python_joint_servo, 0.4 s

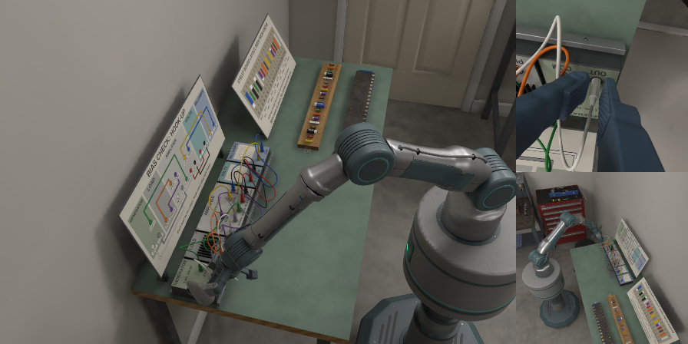R joints -34 55 81 -33 26 66, 676 368 79, 43 1 -90, 7 100 4, 16. Torso joints 267. Base. Camera 252 995 1328, 26 -63 -73, -94 -33 -5
arm.servo_j([-0.597, 0.957, 1.406, -0.570, 0.454, 1.151])
arm.gripper.move(0.016)
torso.move(0.267)
base.move(0.000, 0.000, 0.000)

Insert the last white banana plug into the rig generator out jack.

arm.servo_j([-0.636, 0.757, 1.561, -0.572, 0.490, 1.198])
arm.gripper.move(0.024)
